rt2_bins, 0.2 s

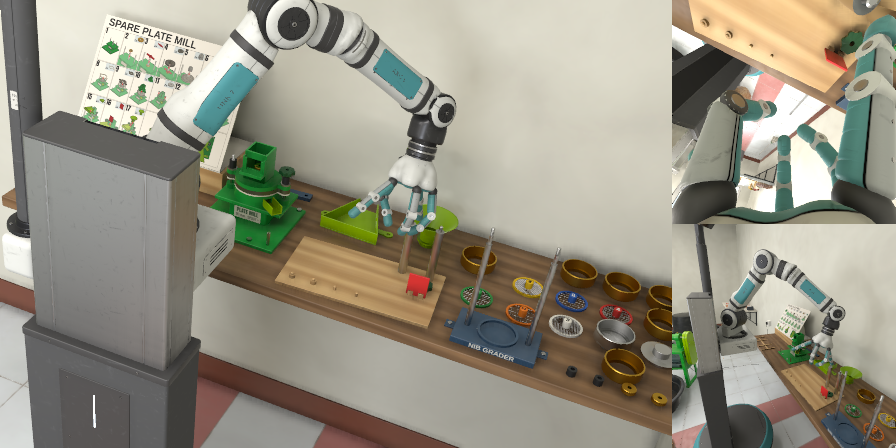R 368 -385 199, -35 2 -94, -44 -89 14, 37, tips 0 -28 144, 109 -35 133, 15 21 144, -15 21 145, -111 -36 131. Base. Camera -1106 -655 1119, 82 22 -53, 34 -93 13

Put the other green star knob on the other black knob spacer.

0 123 119 119 130 130 135 205 128 136 124 126 128 130 123 122 125 132 121 125 131 129 131 128 128 128
